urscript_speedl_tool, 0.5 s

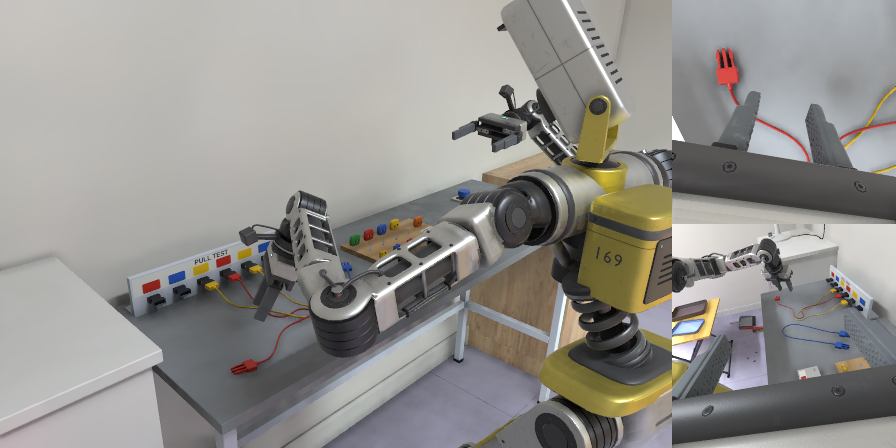R 334 288 1278, -78 18 -59, -61 -7 79, 110. L -143 522 900, -43 90 -8, -19 0 98, 46. Base. Camera 1405, 0 37 93, 100 0 0

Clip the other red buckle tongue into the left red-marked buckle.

speedl(in_tool([0.000, 0.000, 0.000, 0.00, 0.00, 0.00]), a=5) # right
rq_move(0) # right
speedl(in_tool([-0.018, -0.116, 0.048, 0.25, 0.01, -0.53]), a=5) # left
rq_move(149) # left
set_base([0.000, 0.000, 0.000])
